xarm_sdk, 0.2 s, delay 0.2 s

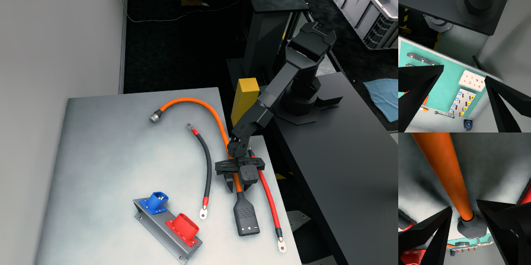R 428 -160 16, 8 50 -86, -99 12 -2, 40. L 300 470 301, 0 1 -100, -3 100 1, 66. Camera 651 110 835, -16 -53 -84, -97 25 2
right.set_servo_cartesian([428.3, -159.8, 15.7, -178.6, 30.6, -95.9])
right.set_gripper_position(515)
left.set_servo_cartesian([300.3, 470.1, 300.6, 179.5, 0.0, -178.5])
left.set_gripper_position(850)

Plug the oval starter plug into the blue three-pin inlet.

right.set_servo_cartesian([426.4, -158.7, 15.4, -179.0, 30.8, -96.1])
right.set_gripper_position(69)
